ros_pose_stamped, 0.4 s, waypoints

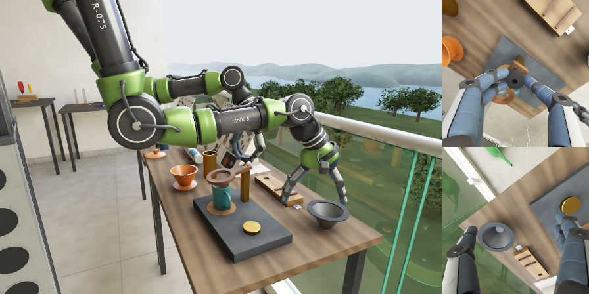R 518 -411 139, 0 1 -100, -74 68 1, 126, tips 0 -75 146, 12 74 146, -12 74 146. L 496 -175 191, -3 10 -99, 32 -94 -11, 22, tips 0 21 145, 12 -19 147, -12 -18 147. Base. Camera -18 -744 471, 56 77 -31, 80 -59 -1
right_pose: {position: {x: 0.5183, y: -0.4111, z: 0.1388}, orientation: {x: -0.402, y: 0.916, z: 0.004, w: 0.001}}
right_gripper: {position: 0.1261}
right_thumb: {thumb_x: 0.0000, thumb_y: -0.0752, thumb_z: 0.1457}
right_index: {index_x: 0.0115, index_y: 0.0739, index_z: 0.1462}
right_middle: {middle_x: -0.0115, middle_y: 0.0736, middle_z: 0.1463}
left_pose: {position: {x: 0.4959, y: -0.1746, z: 0.1909}, orientation: {x: -0.985, y: -0.162, z: 0.007, w: 0.053}}
left_gripper: {position: 0.0223}
left_thumb: {thumb_x: 0.0000, thumb_y: 0.0210, thumb_z: 0.1451}
left_index: {index_x: 0.0115, index_y: -0.0190, index_z: 0.1466}
left_middle: {middle_x: -0.0115, middle_y: -0.0177, middle_z: 0.1466}
base: {forward: 0.0000, left: 0.0000, turn_left: 0.000}

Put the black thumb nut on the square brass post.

right_pose: {position: {x: 0.5184, y: -0.4107, z: 0.1391}, orientation: {x: -0.402, y: 0.916, z: 0.004, w: 0.001}}
right_thumb: {thumb_x: 0.0000, thumb_y: -0.0745, thumb_z: 0.1458}
right_index: {index_x: 0.0115, index_y: 0.0740, index_z: 0.1461}
right_middle: {middle_x: -0.0115, middle_y: 0.0729, middle_z: 0.1464}
left_pose: {position: {x: 0.4959, y: -0.1746, z: 0.1789}, orientation: {x: -0.986, y: -0.162, z: 0.009, w: 0.049}}
left_gripper: {position: 0.0082}
left_thumb: {thumb_x: 0.0000, thumb_y: 0.0103, thumb_z: 0.1420}
left_index: {index_x: 0.0115, index_y: -0.0091, index_z: 0.1437}
left_middle: {middle_x: -0.0115, middle_y: -0.0098, middle_z: 0.1443}
base: {forward: -0.0005, left: -0.0004, turn_left: -0.001}
